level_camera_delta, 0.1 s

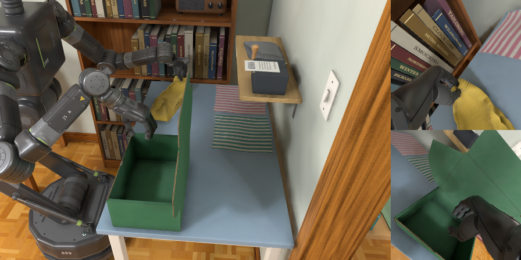R -166 621 768, 0 100 0, 99 0 11, 30, tips 15 24 124, 21 69 125, 4 70 125, -12 70 122, -28 72 109. L -59 793 1422, 3 100 6, -49 7 -87, 0, tips 16 -43 122, 21 -58 125, 4 -56 125, -13 -52 122, -28 -54 109. Base. Camera 1623, 1 62 78, 100 -1 0

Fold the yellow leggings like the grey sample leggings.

R500500500500500500501t500500500m500500500r500500500l501500500 L498488491504505498500t501490496i499508497m500504498r500500500l500500500 B500500500
